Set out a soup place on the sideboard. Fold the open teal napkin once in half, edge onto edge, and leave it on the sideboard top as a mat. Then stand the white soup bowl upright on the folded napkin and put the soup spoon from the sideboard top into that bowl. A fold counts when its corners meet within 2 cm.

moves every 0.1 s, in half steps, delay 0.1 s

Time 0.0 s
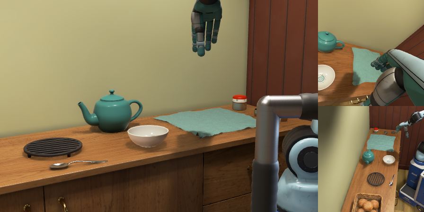C513 R531532583500600500502500600114t518487647i525624648m505625649r485625645l467623622e641486533

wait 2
Ri501500500r500488501l500497501
Ri502500500m502500500r500451492l502474508
Ri503500500r502431465l507437495
Rm502500500r503443437l509429461
Rr503475446l506456446
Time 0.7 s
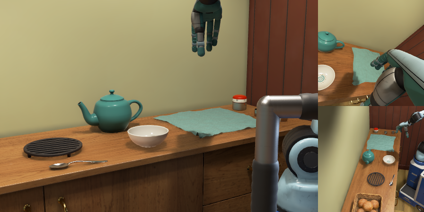C513 R531532583500600500502500600114t518487647i527624649m506625649r485573633l469589630e641486533

Rl501489459
Rl500501485
Ri500499500r500500498l500502493
R501510504t500503501i500494501m500496500
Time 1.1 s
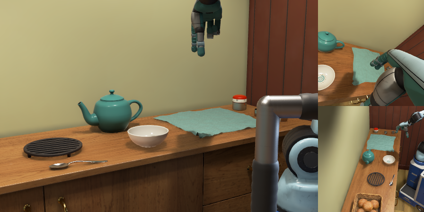C513 R531532583500600500502500600114t518487647i528624648m507625649r488548580l474545575e641486533

R503524513500502500500t500507501i500491501m500493500
R506548526500506500500t500510501i500489500m500490500
R510570539500508500500t500511500i500490500m500490500
R513588552502510499500t500510500i500490500m500489500
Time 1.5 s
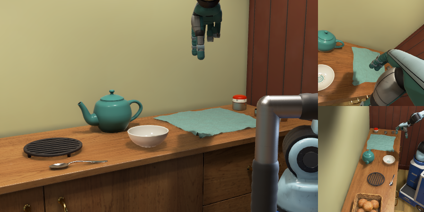C513 R531536585500600500503500600103t518494648i528614650m507617649r488548579l474547571e641486532

R514600559503512500500t500510500i500490500m500489500
R515608564503514500500t500510500i500490500m500489500
R515612564503514500500t500511500i500490500m500490500
R515614564503514500500t500510500i500490500m500490500
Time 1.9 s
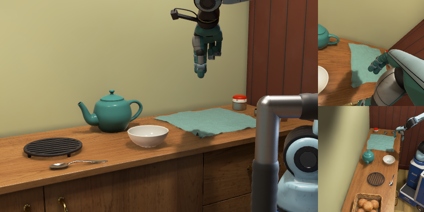C513 R533552594500600500510500600076t518508648i528600649m507603649r488548579l474547571e637486529

R515614564503514500500t500510500i500489500m500490500
R516612565503514500500t500510500i500495500m500489500
R516612565503512500500t500509500i500495500m500495500
R515606561503512500500t500503500i500497500m501495500
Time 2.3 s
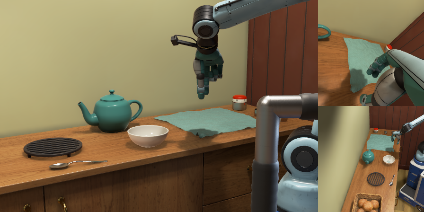C513 R536572605500600501518499598051t518520648i528588649m507590649r488548579l474547571e628485528

R514600556503512500500t500503500
R512582545503510500500t500503499i500497499
R509562535503508500500t500510498i500495499m500495499r500500497l501500497
R505538522t500501500i500499500m500499500r501500500l501500500
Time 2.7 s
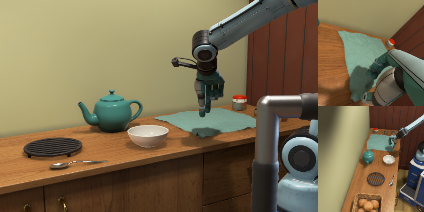C513 R538589615501600501524499597041t518526648i528585649m508585649r488548579l474547571e618485531

R502520511i500502501m500501500r500500501
hold
Ri500501500
hold
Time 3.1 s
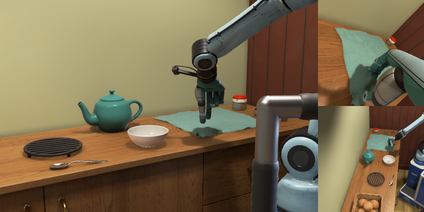C513 R539594618501600502526498597039t518527648i528584650m508585649r488548579l475547571e614485533

hold
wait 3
R499514493500504500500
R498528486500506500500
R497540481500508500500
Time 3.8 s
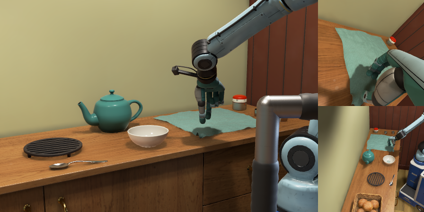C513 R539594618500600502527498596039t518527648i528584649m508585649r488548579l475547571e614485533

R497542484500508500500
R499540490
R499536496
R500532497
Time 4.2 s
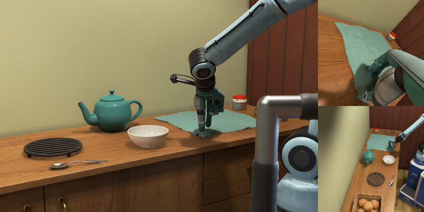C513 R539601615501600502531497595039t518527648i528584649m508585649r488548579l475547571e611485535

R499528498
R500518500
R500510500
hold
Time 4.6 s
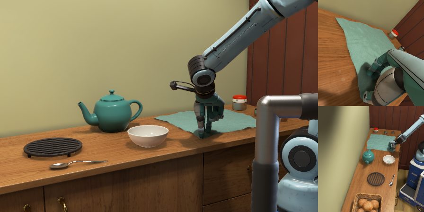C513 R538606615501600502531498595039t518527648i528584649m508585649r488548579l475547571e608486537

hold
R500502497t500496500i500504500m500503500
R499502496t500491500i500507500m500507500
R498502494500500500500t500486500i500510500m500509500
R496502493t500485500m500508500
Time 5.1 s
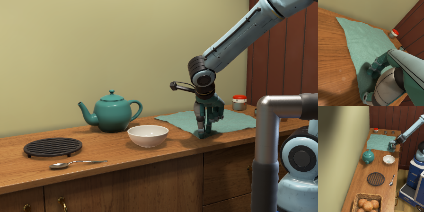C513 R538606614501600502531498595049t518523648i528590649m508590649r488548579l475547571e608486537

R498502491t501488500
R498502491
R498502491i500501500
R498502491t500499500
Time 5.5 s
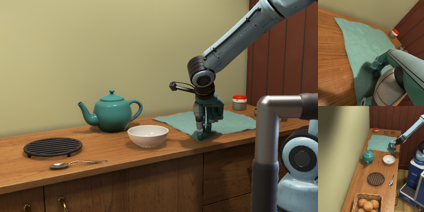C513 R538606613500600502531498595067t518511648i528595649m508596649r488548579l475547571e608486537

R499502493500500500500
Rt500501500
Rt500502500
Rt500502500
Rt500503501
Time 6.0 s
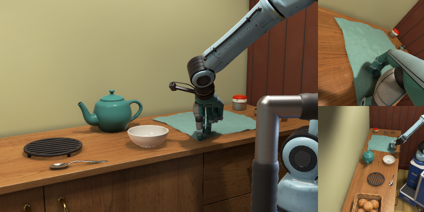C513 R538606612500600501531499595066t518512648i528596649m508596649r488548579l475547571e609486537

Rt500504501i500498500m499498500
Rt500509500i500496500m499496500r500500497l500500498
R500502500t500513499i500494500m500494499r500500496l500500497
R500492500t500501500i500502500m500502500r500500501l500500501
R500476500t500497500i500503500m500503500l500500502
R500454503t500494500i500504500m500504500
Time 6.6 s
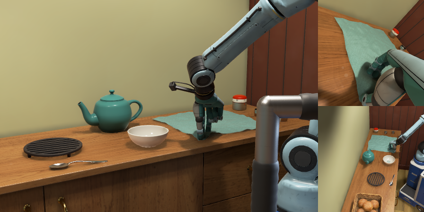C513 R538606612500600501531499595053t518521648i528591649m507592649r488548576l475547569e609486537

R497434505t500498500m500501500
R492432515500496500500
R482446526500488500500
R472468545499478498500
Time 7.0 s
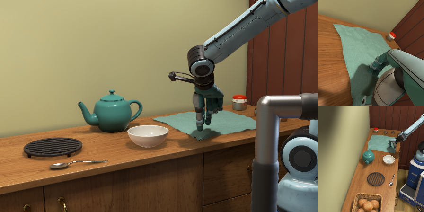C513 R537595614500600502530498595062t518516648i528595649m507595649r488548579l474547571e613485534

R460484564500468500500
R451494578500460500500
R447498585501456502500
R443500588501456502500
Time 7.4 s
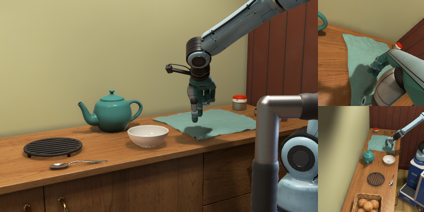C513 R531592622501600501514499599062t518516648i528595649m507595649r488548579l474547571e609484536

R445500589501456502500
R445500589501456502500
R445500589501456502500
R443500591501456502500
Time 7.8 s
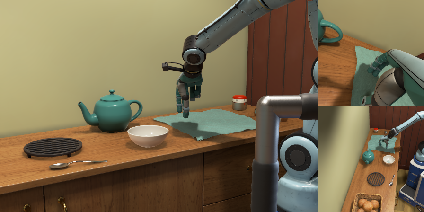C513 R522592637501600500488500599062t518516648i528595649m507595649r488548579l474547571e600484543

R443498591501456502500
R443500591501456502500
R443498591501458502500
R446500588501460502500
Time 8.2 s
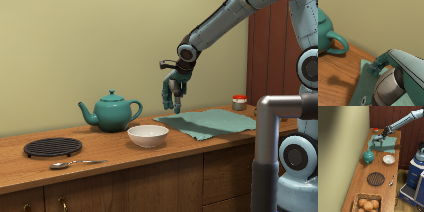C513 R512592652501600500463500593062t518516648i528595649m507595649r488548579l474547571e591483554

R450498583503462503500
R458500568503468503500
R468500551503474503500
R479500534500484503500
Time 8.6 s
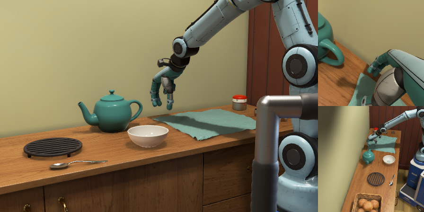C513 R503592666500600501443500582062t518516648i528595649m507595649r488548579l474547571e583485567

hold
hold
hold
hold
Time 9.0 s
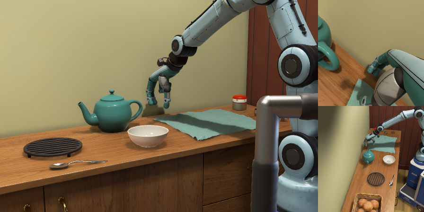C513 R501592671499600500437499578062t518516648i528595649m507595649r488548579l474547571e581487571

R499516498
R499532498
R497548497500502500500
R497552497
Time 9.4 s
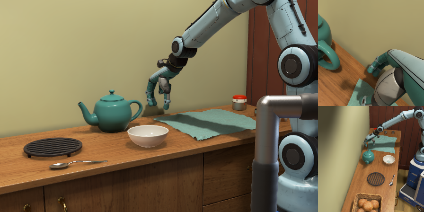C513 R500594671499600500437499578062t518516648i528595649m507595649r488548579l474547571e580487572

R497548497
R499540496500502500500
R499532498
R499528498
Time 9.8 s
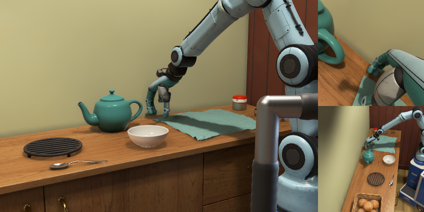C513 R500603670499600500438499579062t518516648i528595649m507595649r488548579l474547571e578489574

R500520500
hold
hold
hold
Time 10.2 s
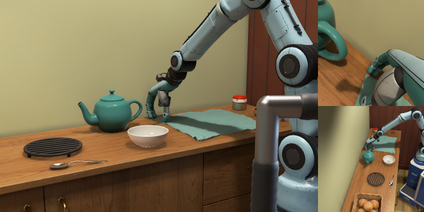C513 R500606670499600500439499579062t518516648i528595649m507595649r488548579l474547571e577490575

R502502499t500504500i500497500m500497500
R505502496t500505500i500495500m500495500
R505502493t500505500i500495500
R505502493t500505500i500495500m500495500
R505502493t500504500i500495500m500496500
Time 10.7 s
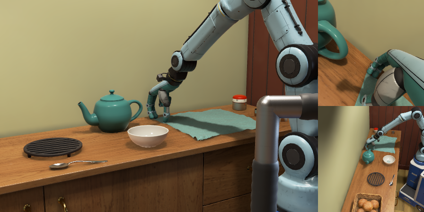C513 R500606669499600500439499579053t518519648i528590649m507591649r488548579l474547571e577489575

R505502493t500504500i500495500m500496500
R505502493t500504500i500495500m500496500
R506502492t500504500i500495500m500496500
R506502492t500504500i500495500m500496500
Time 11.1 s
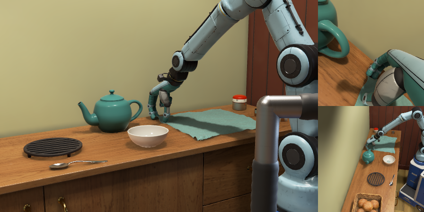C513 R501606668499600500439499579041t518525648i528583649m507585649r488548579l474547571e578489574

R506502492t500504500i500495500m500496500
R505502493t500504500i500495500m500496500
R505502493t500504500i500495500m500496500
R505502493t500504500i500495500m500496500
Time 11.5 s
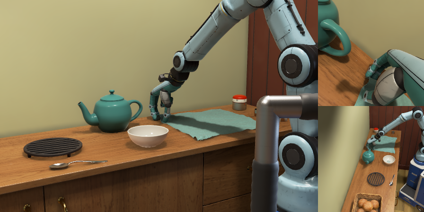C513 R502606667499600500439499579031t518530648i528577649m507580649r488548579l474547571e579489573

R505502493t500504500i500495500m500496500
R506502495t500504500i500494500m500496500
R506502495t500504500i500494500m500496500
R506502492t500504500i500494500m500496500
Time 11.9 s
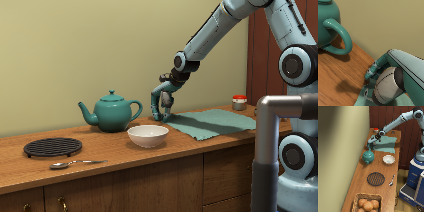C513 R503606666499600500439499579020t518535648i528571649m507575649r488548579l474547571e579488572

R506502492t500504500i500494500m500496500
R506502492t500504500i500494499m500495500
R506502492t500504500i500493499m500495500
R506502492t500504500i500494499m500495500
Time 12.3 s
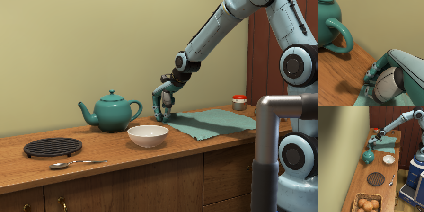C513 R504606665499600501439499579008t518540648i528563649m507569649r488548579l474547571e580488571

R505502493t499503500i500496500m500495500
R505502493t499503501i500497500m500495500
R505500493t499503501m500495500
Rt500503500m500495500
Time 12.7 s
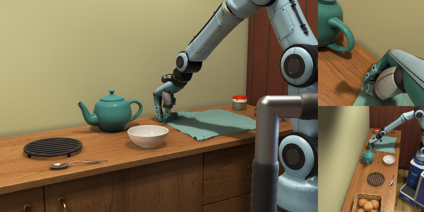C513 R505606664499600501439499579000t518546648i529559650m507563649r488548579l474547571e581488570

R505500496t500505500m500495500
R506490498t500506499m500495499
R510478497t501513495i497492497m500494496r500500498l501500499
R514462498t503526489i495487494m499487492r500500496l501500497
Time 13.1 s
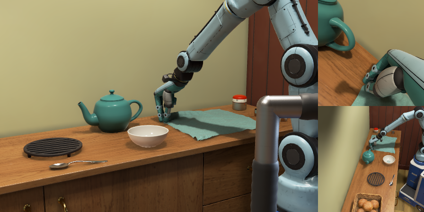C513 R506605663499600500439499579000t518546649i529559649m508561651r488548579l474547571e581487570

R517452499t504536483i494482492m498482489
R514456498m497482490r500500496l501500497
R511466498r500500497l501501497
R507478499r500500497
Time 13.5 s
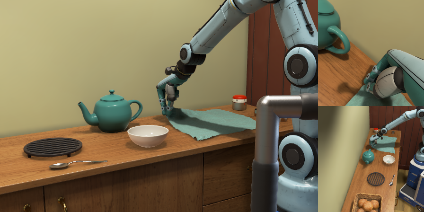C513 R508598663499600501439499579000t516547648i525559649m507560650r488548574l475547567e585485565

Ri497482492r500501497l500500497
Rr500501497l500500497
Rr500501497
Rr500501497l500501498
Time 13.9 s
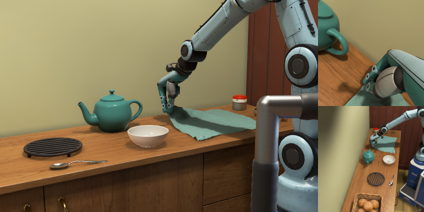C513 R509596663499600500439499579000t517547648i528557649m507561650r489548570l475548563e586485564

Ri494485493l500501498
R503492495r499501498
R507480484500504500500t505535484r499502499l500501499
R514460464500506500500i493488494r499502499
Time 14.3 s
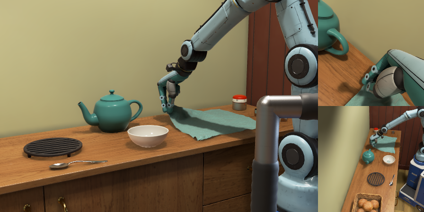C513 R509596662499600500439499579000t517547648i531555648m507561650r488549567l474549561e586485564

R520442446500508500500r500502499
R527432430500510500500
R531436416499512498500
R534456405499512498500
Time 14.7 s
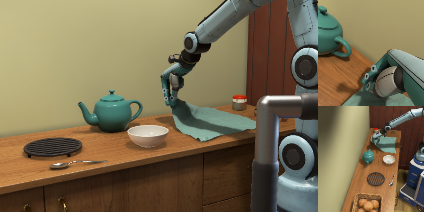C513 R512586653499600501443499582000t517548648i531555648m507561650r488551567l474550561e592482555

R538478399499512498500
R539504398499512498500
R539530401499512498500i492487494
R535552409499512498500
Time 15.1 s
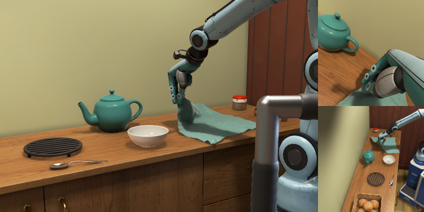C513 R519583636499600501449499586000t517548648i531555648m507561650r488551567l474550561e603481540

R529566420499512498500
R522566434499510498500e520504486
R517556452499508498500e510504494
R511538470
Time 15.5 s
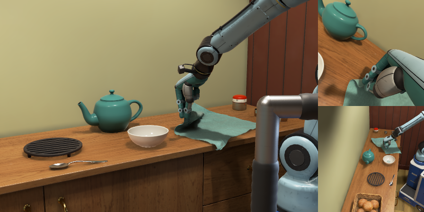C513 R524594623500600501455499589000t517548648i530556648m507561650r488551567l474550561e610482533

R505520485
hold
hold
hold
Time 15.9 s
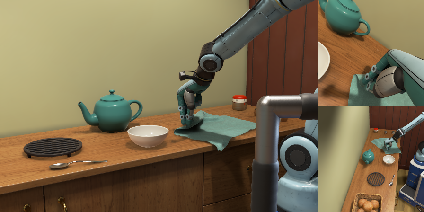C513 R525597620500600500456500590000t517548648i530556648m507561650r488551567l474550561e611483533

R494486505
R489472512
R483452520
R478442527
R472438535
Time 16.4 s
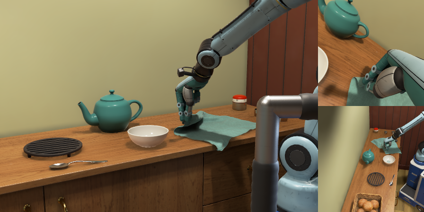C513 R523593622500600500456500590000t517548648i530556648m507561650r488551567l474550561e611482533

R467442541
R462448548
R460456552
R459462556
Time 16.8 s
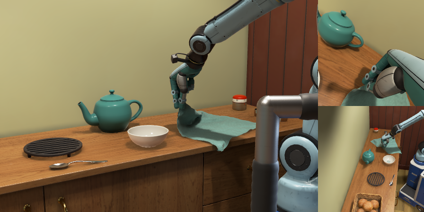C513 R518583628500600500456500590000t517548648i530556648m507561650r488551567l474550561e608481536

R462468557
R466474550
R474480538
R485488523
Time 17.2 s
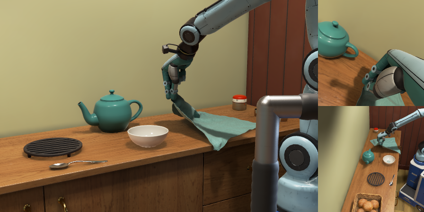C513 R511577639500600500456500590000t517548648i530556648m507561650r488551567l474550561e600480543

hold
hold
hold
hold
hold
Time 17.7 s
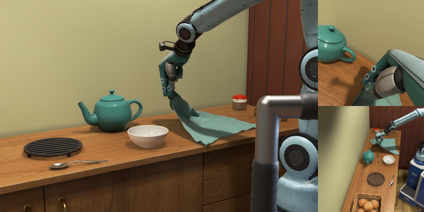C513 R509576641500600500456500590000t517548648i530556648m507561650r488551567l474550561e599480544

R495500512
R491502529
R485502550
R482502562
R480500572
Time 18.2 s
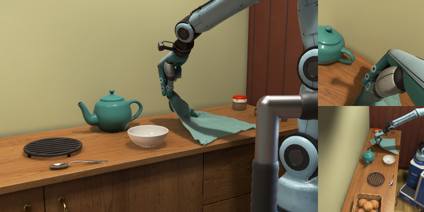C513 R508576645500600500456500590000t517548648i530556648m507561650r488551567l474550561e597480547

R479502574
R479502574
R482502571
R483500560501500502500
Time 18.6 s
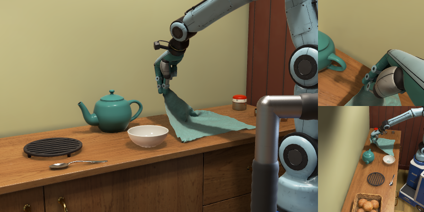C513 R505576657501600500456501590000t517548648i530556648m507561650r488551567l474550561e590482555

R488500544
R494500526
hold
R498500504
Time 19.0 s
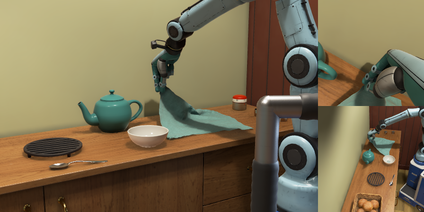C513 R502577666500600500456500590000t517548648i530556648m507561650r488551567l474550561e585483561

hold
hold
hold
R507500484
R517500467
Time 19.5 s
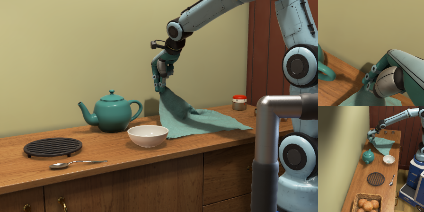C513 R502577666500600500456500590000t517548648i530556648m507561650r488551567l474550561e585483562

R525498447
R531498434
R534498426
R536500425
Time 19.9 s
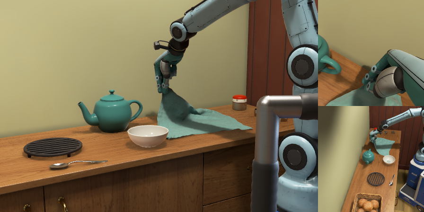C513 R505577659500600500456500590000t517548648i530556648m507561650r488551567l474550561e590482556

R537500423
R536500422
R536500425
R535500428
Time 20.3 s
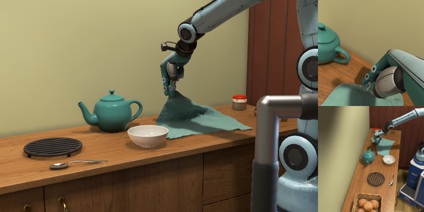C513 R511577646500600501456499590000t517548648i530556648m507561650r488551567l474550561e598481545

R529500438
R522498452
R512500471
hold
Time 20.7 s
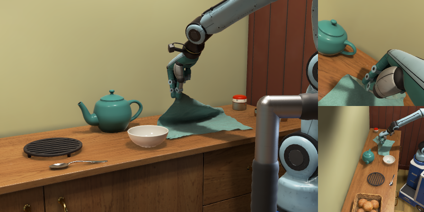C513 R517577635500600501456499590000t517548648i530556648m507561650r488551567l474550561e606481537

hold
hold
hold
R492514497500504500500
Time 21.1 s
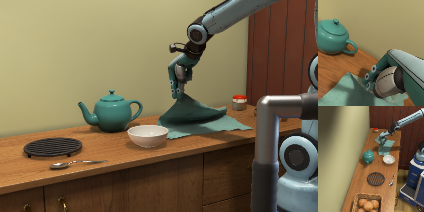C513 R517577633500600500456500590000t517548648i530556648m507561650r488551567l474550561e607481536

R482532494500510500500
R474550491500514500500
R468560488500516500500
R466562482500516500500
